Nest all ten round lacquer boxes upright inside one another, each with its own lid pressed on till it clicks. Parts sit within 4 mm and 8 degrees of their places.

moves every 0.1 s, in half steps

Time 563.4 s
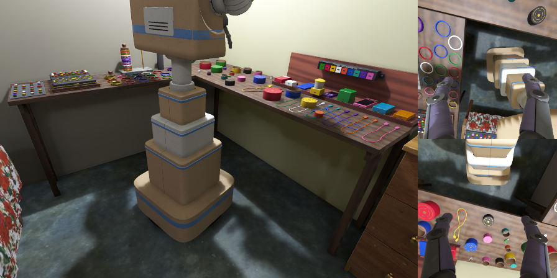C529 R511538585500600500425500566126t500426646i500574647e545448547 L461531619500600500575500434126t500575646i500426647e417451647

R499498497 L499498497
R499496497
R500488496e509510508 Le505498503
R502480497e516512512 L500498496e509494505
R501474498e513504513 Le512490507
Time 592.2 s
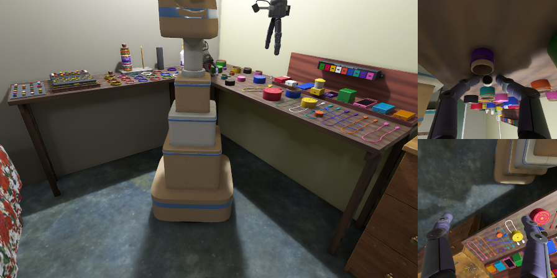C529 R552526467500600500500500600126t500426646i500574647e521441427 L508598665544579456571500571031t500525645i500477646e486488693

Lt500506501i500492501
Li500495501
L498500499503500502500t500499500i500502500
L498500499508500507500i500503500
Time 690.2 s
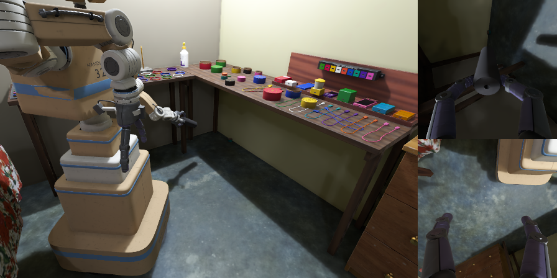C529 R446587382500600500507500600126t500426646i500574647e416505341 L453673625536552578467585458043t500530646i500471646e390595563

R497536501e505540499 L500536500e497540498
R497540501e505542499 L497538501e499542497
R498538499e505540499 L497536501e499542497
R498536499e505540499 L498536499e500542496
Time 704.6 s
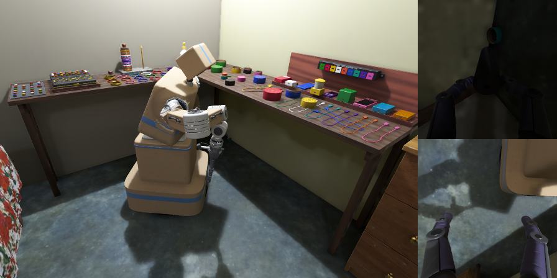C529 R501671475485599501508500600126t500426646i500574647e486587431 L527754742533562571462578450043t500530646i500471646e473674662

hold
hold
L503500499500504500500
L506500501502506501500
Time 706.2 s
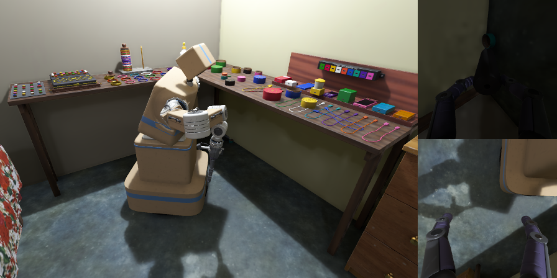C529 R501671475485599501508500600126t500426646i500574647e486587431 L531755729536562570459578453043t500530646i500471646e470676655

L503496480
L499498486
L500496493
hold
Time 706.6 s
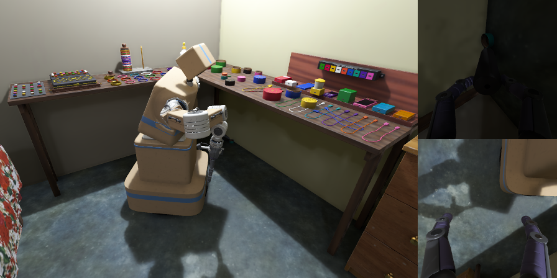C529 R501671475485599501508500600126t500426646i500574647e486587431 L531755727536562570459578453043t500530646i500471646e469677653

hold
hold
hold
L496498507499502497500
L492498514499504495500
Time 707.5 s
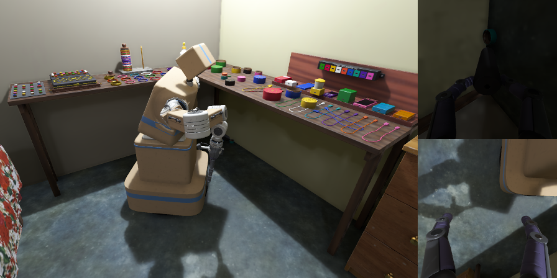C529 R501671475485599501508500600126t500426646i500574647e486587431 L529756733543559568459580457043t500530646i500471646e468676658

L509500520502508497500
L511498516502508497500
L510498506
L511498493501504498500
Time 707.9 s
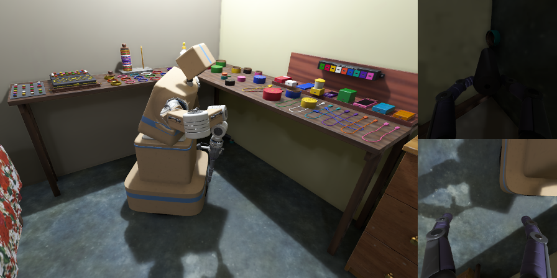C529 R501671475485599501508500600126t500426646i500574647e486587431 L531757736548557566458581460043t500530646i500471646e472674662

L508496484
L502496478
L499496474
L499496474
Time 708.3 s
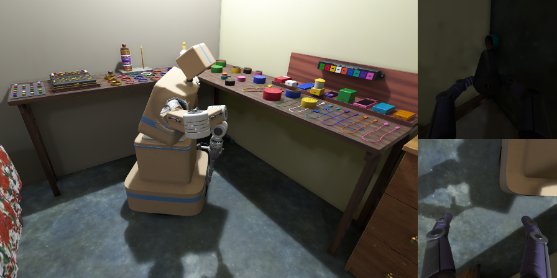C529 R501671475485599501508500600126t500426646i500574647e486587431 L532757731549557566457582461043t500530646i500471646e470675659

L497496475
L498496476
L501496479
L499496486
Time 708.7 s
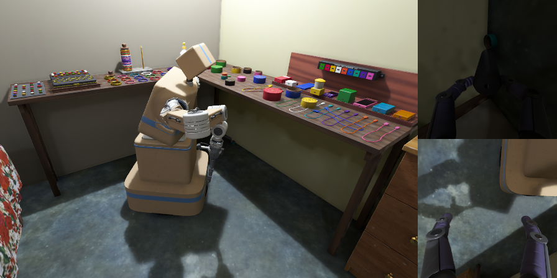C529 R501671475485599501508500600126t500426646i500574647e486587431 L532757726549557566457582461043t500530646i500471646e467676655

L500496493
hold
hold
hold
L495496511501506498500
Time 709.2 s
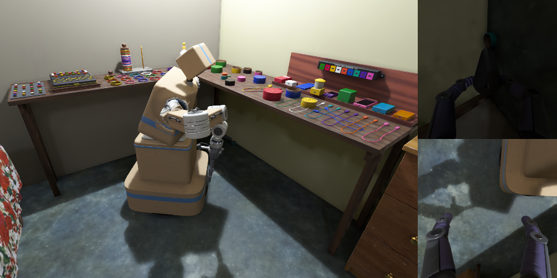C529 R501671475485599501508500600126t500426646i500574647e486587431 L532757725549557566457582461043t500530646i500471646e466677655

L493496524500512500500
L497496528500514500500
L506496529501514498500
L511496521500510500500
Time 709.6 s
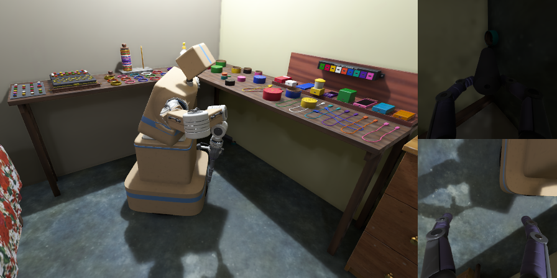C529 R501671475485599501508500600126t500426646i500574647e486587431 L532757731555557561454582466043t500530646i500471646e467674661

L514496508500508500500
L513496494
L511496481
L509496473
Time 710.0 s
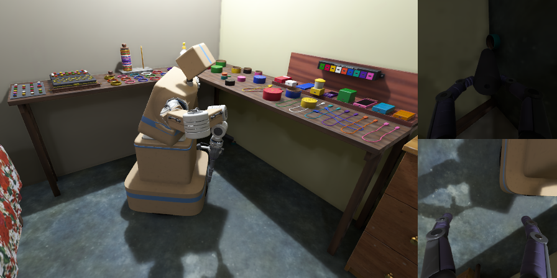C529 R501671475485599501508500600126t500426646i500574647e486587431 L535757730557557559453582467043t500530646i500471646e469674662

L511496474
L510496476
L510496476
L508496475
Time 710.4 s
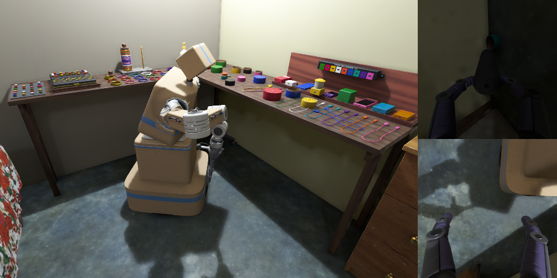C529 R501671475485599501508500600126t500426646i500574647e486587431 L538757725557557559453582467043t500530646i500471646e468675659

L508496475
L508496475
L511496474
L511496474
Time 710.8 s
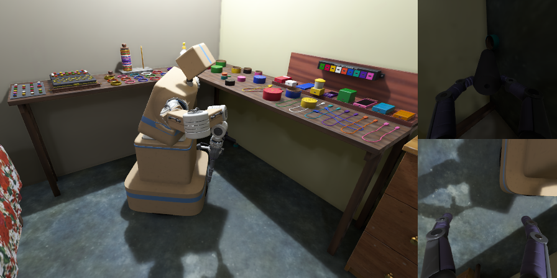C529 R501671475485599501508500600126t500426646i500574647e486587431 L540757719557557559453582467043t500530646i500471646e467677655

L510496476
L508496475
L510496476
L510498476
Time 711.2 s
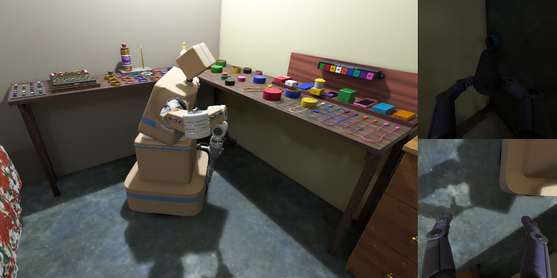C529 R501671475485599501508500600126t500426646i500574647e486587431 L542757714557557559453582467043t500530646i500471646e467677652

L510496476
L508496479
L505496484
L502496492
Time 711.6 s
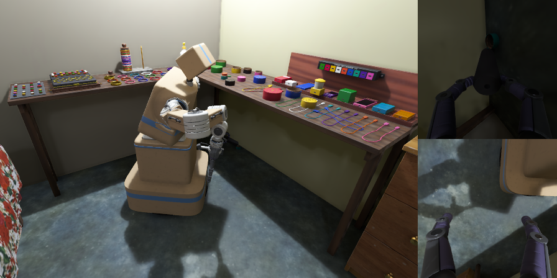C529 R501671475485599501508500600126t500426646i500574647e486587431 L544756709557557559453582467043t500530646i500471646e467678649

hold
hold
hold
L499496509498506499500
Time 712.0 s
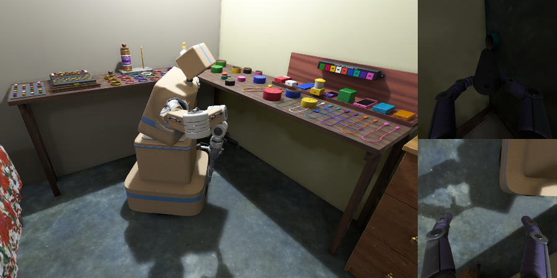C529 R501671475485599501508500600126t500426646i500574647e486587431 L544756709557557559453582467043t500530646i500471646e467678649

L499494521497512501500
L500494531496518502500
L504492535498524503500
L505492526498524503500
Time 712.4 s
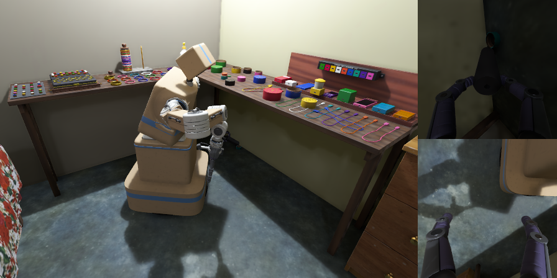C529 R501671475485599501508500600126t500426646i500574647e486587431 L545756715563559550447580472043t500530646i500471646e465676658

L508494510499518502500
L511494490500510500500
L510494471498504499500
L509496466
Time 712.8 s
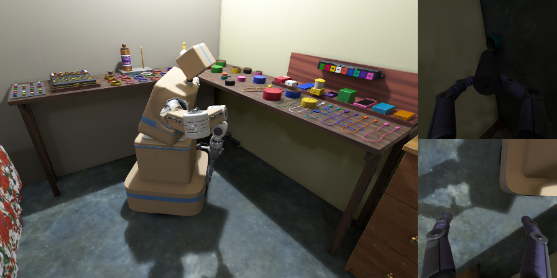C529 R501671475485599501508500600126t500426646i500574647e486587431 L547755713567560544444579476043t500530646i500471646e465675660

L509496466
L509496466
L509496466
L509496466
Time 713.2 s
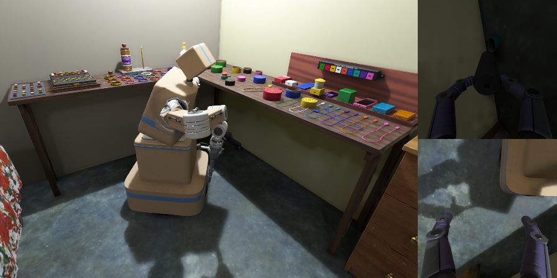C529 R501671475485599501508500600126t500426646i500574647e486587431 L549755705567560544444579476043t500530646i500471646e464676656

L509496466
L509496466
L509496466
L511496467
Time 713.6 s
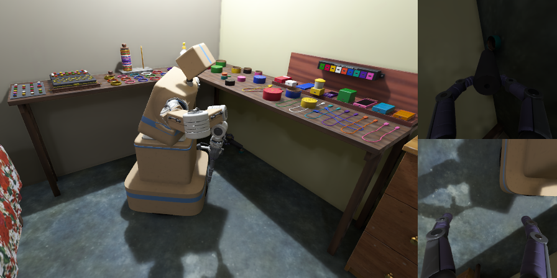C529 R501671475485599501508500600126t500426646i500574647e486587431 L551755698567560544444579476043t500530646i500471646e463677652

L509498466
L509496466
L509496466e506502487
L509496466e506502487
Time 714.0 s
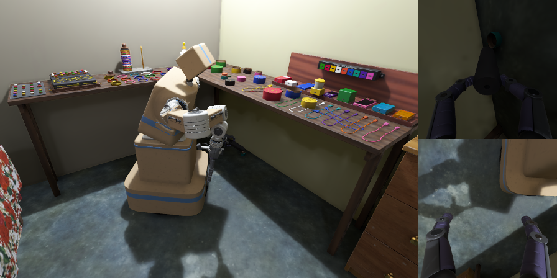C529 R501671475485599501508500600126t500426646i500574647e486587431 L553755690567560543444579476043t500530646i500471646e464678648

L508496467
L509498466
L509498466
L509496466
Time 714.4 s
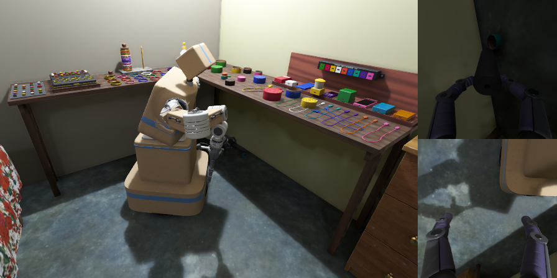C529 R501671475485599501508500600126t500426646i500574647e486587431 L556756683567560544444579476043t500530646i500471646e465679644

L509496466
L510496468
L507498469
L506498475
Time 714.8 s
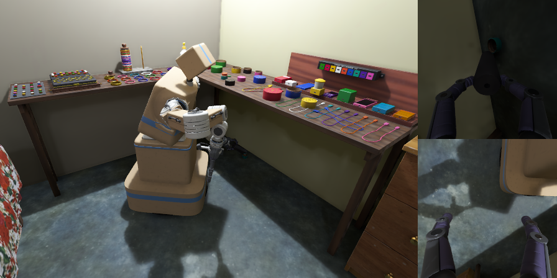C529 R501671475485599501508500600126t500426646i500574647e486587431 L558755676567560544444579476043t500530646i500471646e466679639

L503498483
L502496492
hold
hold
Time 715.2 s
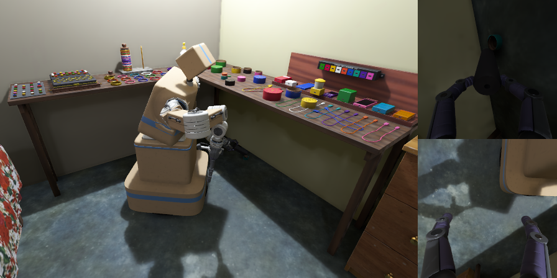C529 R501671475485599501508500600126t500426646i500574647e486587431 L558755673567560544444579476043t500530646i500471646e467679638

hold
hold
hold
L502496508500506500500
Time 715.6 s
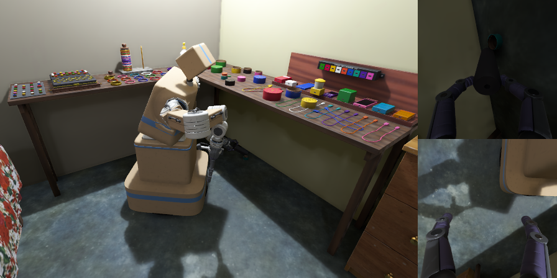C529 R501671475485599501508500600126t500426646i500574647e486587431 L558755673567560544444579476043t500530646i500471646e467679638

L507496516502512501500
L513494524501520503500
L517494529499524502500
L517494529499528502500
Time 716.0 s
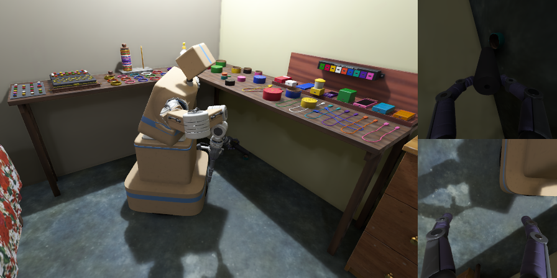C529 R501671475485599501508500600126t500426646i500574647e486587431 L561755678571561535440579484043t500530646i500471646e466678646

L516494524499528502500
L508494507499522502500
L498494492499516502500
L492496479
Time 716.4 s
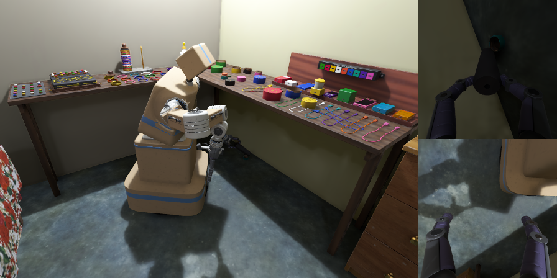C529 R501671475485599501508500600126t500426646i500574647e486587431 L563755680575563522437577494043t500530646i500471646e466676655

L487496471
L486496468
L486496468
L486498468
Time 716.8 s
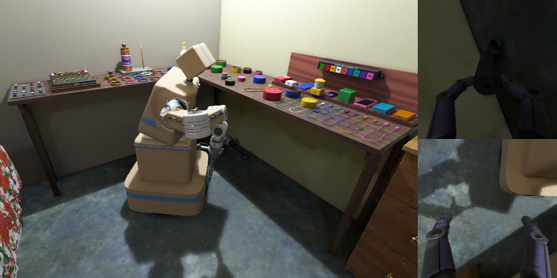C529 R501671475485599501508500600126t500426646i500574647e486587431 L561754673575563521437577494043t500530646i500471646e463677652

L485498470
L486496468
L486496468
L486498468
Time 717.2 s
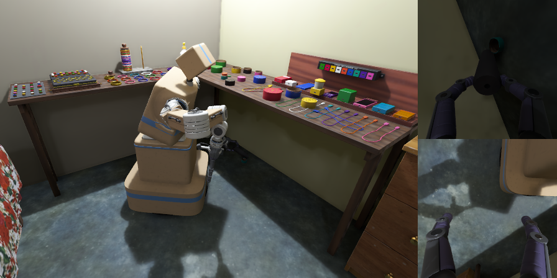C529 R501671475485599501508500600126t500426646i500574647e486587431 L558754666575563521437577494043t500530646i500471646e459678648

L486498468
L486496468
L485496470
L485496470
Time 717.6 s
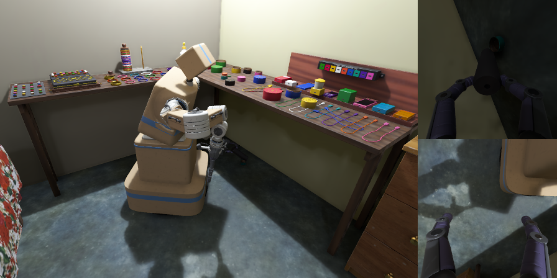C529 R501671475485599501508500600126t500426646i500574647e486587431 L555754659575563521437577495043t500530646i500471646e456678644

L486498468
L486498468
L486498468
L486496468
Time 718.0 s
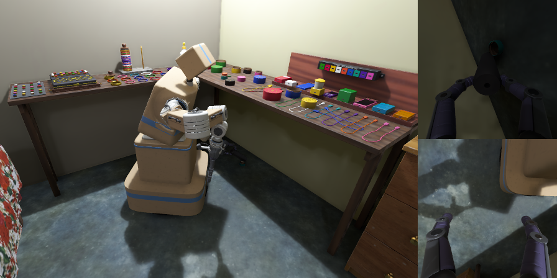C529 R501671475485599501508500600126t500426646i500574647e486587431 L552754652575563521437577494043t500530646i500471646e453678640

L486498468
L485498470
L486496473
L490496478
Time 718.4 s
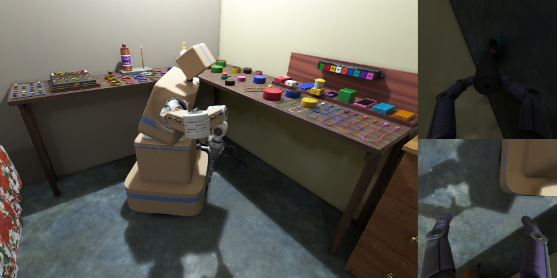C529 R501671475485599501508500600126t500426646i500574647e486587431 L549754646575563522437577494043t500530646i500471646e451678636

L495498485
L497498493
hold
hold
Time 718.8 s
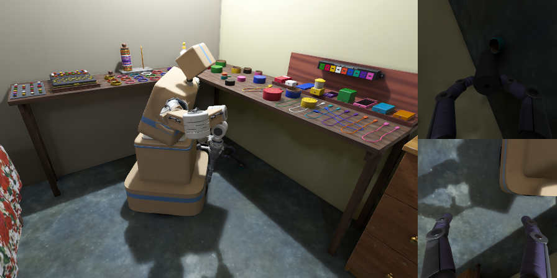C529 R501671475485599501508500600126t500426646i500574647e486587431 L548754644575563521437577494043t500530646i500471646e450678634

hold
L500494504496498502500
L499490509495494509500
L499484513494494513500
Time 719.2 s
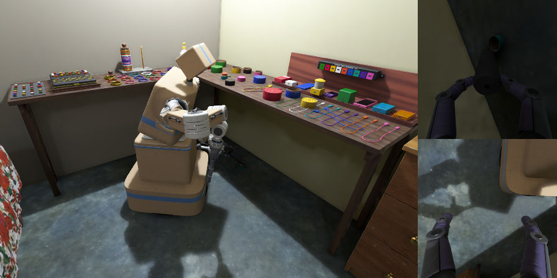C529 R501671475485599501508500600126t500426646i500574647e486587431 L548753645571567522433574491043t500530646i500471646e450678635

L499480513496494519500
L503478507497494524500
L506478494496494526500
L505484480497496517500
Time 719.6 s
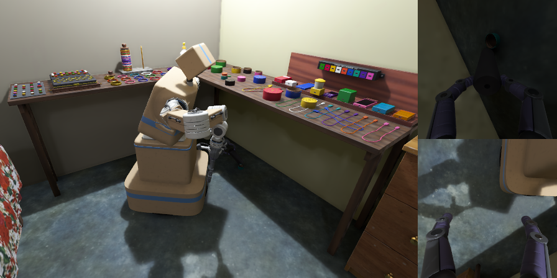C529 R501671475485599501508500600126t500426646i500574647e486587431 L548750645558579522422561486043t500530646i500471646e452678634

L503492469
L499496467
L500496465
L502496466
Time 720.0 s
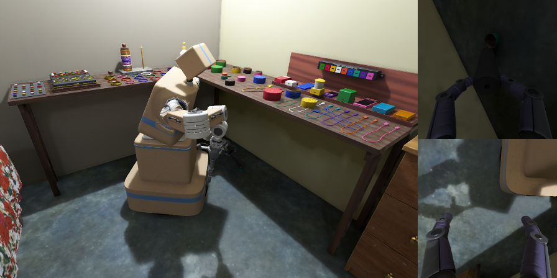C529 R501671475485599501508500600126t500426646i500574647e486587431 L548749638557579522422560485043t500530646i500471646e453678630

L500498465e510502495
L499498467e511504505
L499498467e512502496
L500496465e513502494
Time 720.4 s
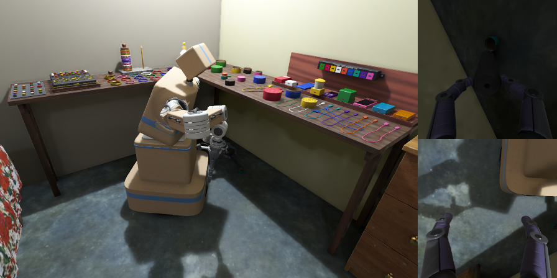C529 R501671475485599501508500600126t500426646i500574647e486587431 L548750630557579523422561485043t500530646i500471646e455679628

L500496465e515502498
L499498467e514502492
L500498465e515502490
L500496465e518502497
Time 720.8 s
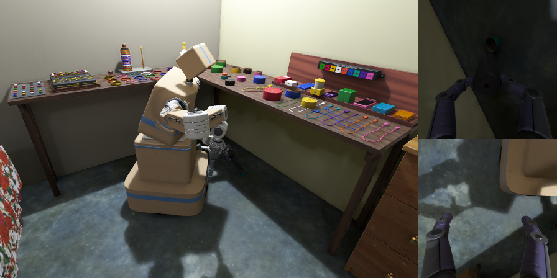C529 R501671475485599501508500600126t500426646i500574647e486587431 L548750622557579523422561485043t500530646i500471646e458679627

L499496467e519502500
L500496465e521502496
L500498465e519500488
L501498468e519500488
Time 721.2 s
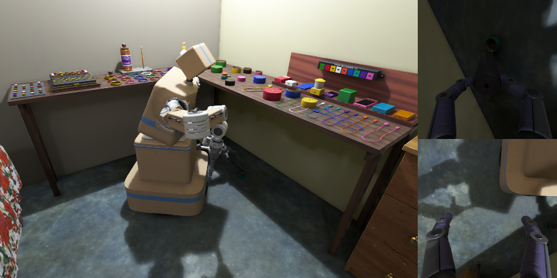C529 R501671475485599501508500600126t500426646i500574647e486587431 L549750615557579523422561485043t500530646i500471646e462679626

L499498467e520500491
L499496467e523500493
L500496465e524500491
L500498465e524500491
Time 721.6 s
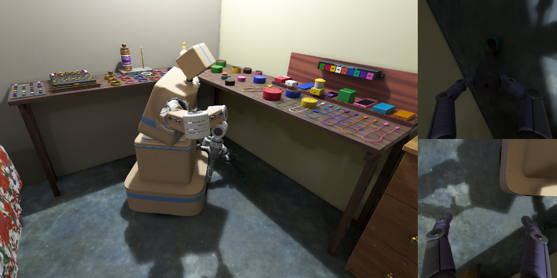C529 R501671475485599501508500600126t500426646i500574647e486587431 L549750607557579523422561485043t500530646i500471646e466679624

L499496467e525498489
L500496469e523498488
L500498469e523498488
L500498477e520498491
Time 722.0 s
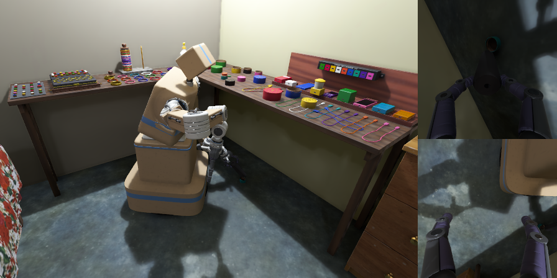C529 R501671475485599501508500600126t500426646i500574647e486587431 L549750600557579523422561486043t500530646i500471646e471679622

L500496484e514498492
L499496490e508498495
hold
hold
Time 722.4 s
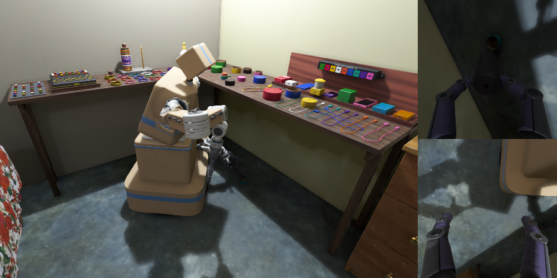C529 R501671475485599501508500600126t500426646i500574647e486587431 L549750598557579522422561485043t500530646i500471646e473678621

hold
R501504505t500512500i500488500 L502492508
R504514512499498497500e518500509 L504484516
R511526521500496496500t500511499i500489499e528498515 L504474524
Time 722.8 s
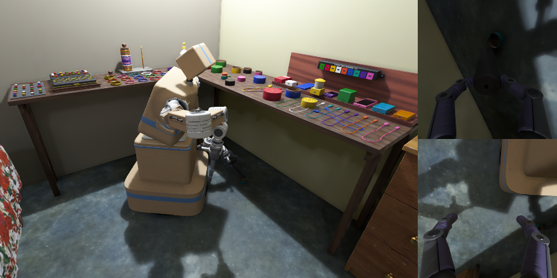C529 R502673477486599501507500600110t500437646i500563647e488587432 L549748601557579522422560485043t500530646i500471646e472679623

R515538530500496493500t500507499i500490499 L507464527
R519554537501494491500t500506500i500489500 L507458527
R521566546502492489500t500506500i500488500 L506458525
R525572551501492487500t500506500i500488500 L506460525
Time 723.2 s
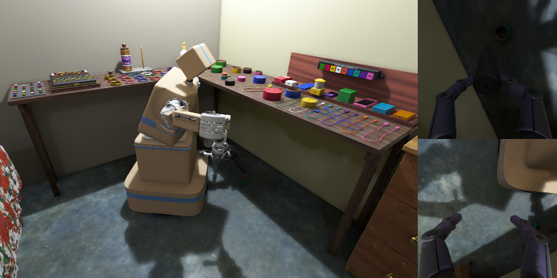C529 R507687486492600501502499600089t500444646i500550647e500591438 L551739606557579522422560485043t500530646i500471646e472680629

R527576552502492485500t500507500i500488500 L506464520
R529578553502492485500t500507500i500495500 L505472515
R529576553501492487500t500508500i500495500e552560550 L502482508
R530580555502492485500t500508500i500496500e544566555 L501490505
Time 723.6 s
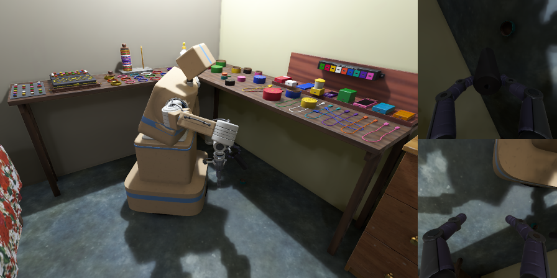C529 R514705497502600502496498600072t500454646i500542647e513604450 L552735609557579522422560485043t500530646i500471646e473680631

R529578553502492485500t500508500e533568550
R527578552501492487500t500504500i500487499
R529578553501492487500t500503500i500499500
R529578553502492485500
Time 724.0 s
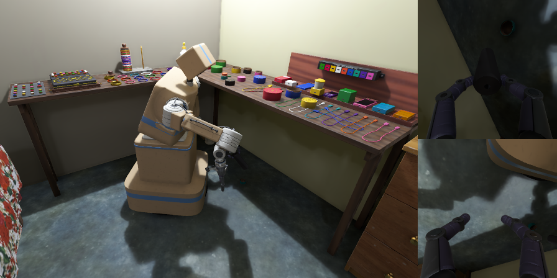C529 R520723509511599503490498599059t500459646i500535646e519619462 L552735609557579522422560485043t500530646i500471646e473679631

R528580550502492485500
R528582550502490485500i500503500e499566548
R528580550502490485500e490570543
R529578548501492487500e479574539
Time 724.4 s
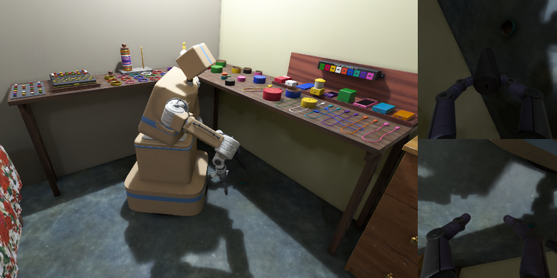C529 R526741520520598505483498598062t500460646i500539647e519635472 L552735609557579522422560485043t500530646i500471646e473679631

R528580547501492487500e478570548
R527576544503492488500e475564545
R524572541503492488500e470562542 L497496501
R521562534502492489500
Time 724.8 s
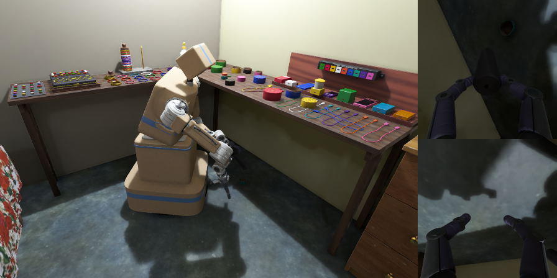C529 R532758530527596507477499597062t500460646i500539646e513649483 L552735609557579522422560485043t500530646i500471646e473679631

R517552529502494489500
R515542525501496491500e470540533 L500496500
R512532519500496493500
R507522511
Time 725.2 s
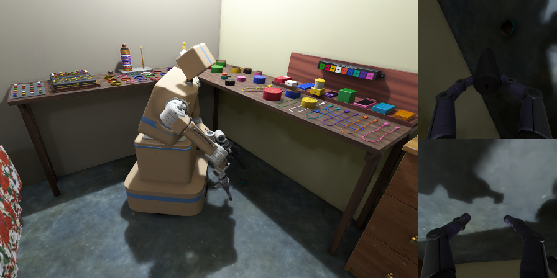C529 R535767535532594509474500596062t500460646i500539646e508657491 L552735610557579522422560485043t500530646i500471646e473680631

R505512508502498497500
R502504504
hold
R500498500
hold
